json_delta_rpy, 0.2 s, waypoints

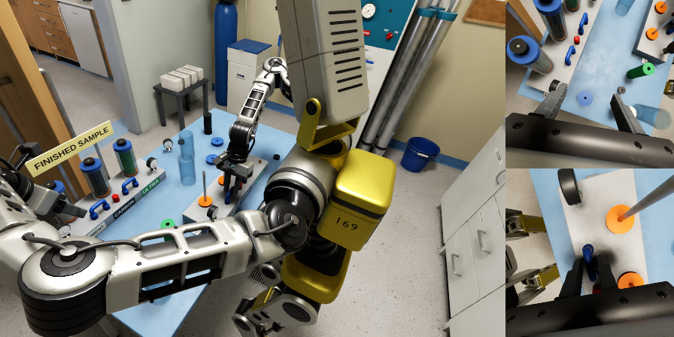R 290 -27 82, 0 24 -97, 100 1 0, 24. L 511 341 224, 8 -46 -88, -98 -17 0, 72. Base. Camera -17 498 717, 31 -69 -66, -88 -47 8

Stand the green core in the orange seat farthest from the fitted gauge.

{"right": {"position": {"x": 0.2, "y": 0.2, "z": 28.1}, "rotation": {"roll": 0.2, "pitch": 0.1, "yaw": -0.8}}, "left": {"position": {"x": -0.4, "y": -0.9, "z": -0.2}, "rotation": {"roll": 0.0, "pitch": -0.1, "yaw": 0.6}}, "base": {"forward": -0.1, "left": 0.0, "turn_left": 0.0}}
